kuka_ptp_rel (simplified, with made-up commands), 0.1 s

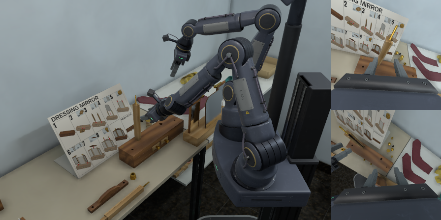R joints 62 -25 43 115 -2 56 -19, 348 -323 376, 32 -13 -94, -4 -99 12, 48. L joints -66 49 -37 113 137 24 -120, 467 -152 246, 54 -60 -58, -60 -77 24, 46. Torso joints 577. Base. Camera 398 975 983, -1 -84 -54, -100 1 0

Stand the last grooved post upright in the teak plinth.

L: PTP_REL {A1 7.85, A2 -2.23, A3 7.72, A4 0.00, A5 -10.21, A6 -2.22, A7 8.28}
L: GRIP(51.0)
